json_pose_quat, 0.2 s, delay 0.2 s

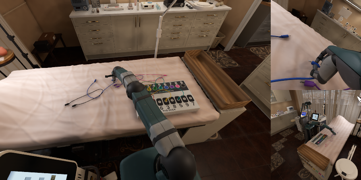R 837 186 17, 1 18 -98, 100 -3 0, 0, tips 18 37 105, 18 57 108, 6 45 63. Base. Head -12 49. Camera 17 157 798, 64 -14 -75, -21 -98 0
{"arm": {"position": [0.837, 0.186, 0.017], "rotation": [0.063, -0.715, -0.693, -0.066], "gripper": 0.000, "thumb": [0.018, 0.037, 0.105], "index": [0.018, 0.057, 0.108], "middle": [0.006, 0.045, 0.063]}, "base": [0.000, 0.000, 0.000], "head": [-0.214, 0.854]}

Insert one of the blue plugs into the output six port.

{"arm": {"position": [0.835, 0.207, 0.100], "rotation": [0.035, -0.683, -0.727, -0.064], "thumb": [0.019, 0.047, 0.100], "index": [0.020, 0.046, 0.102], "middle": [0.006, 0.045, 0.062]}}
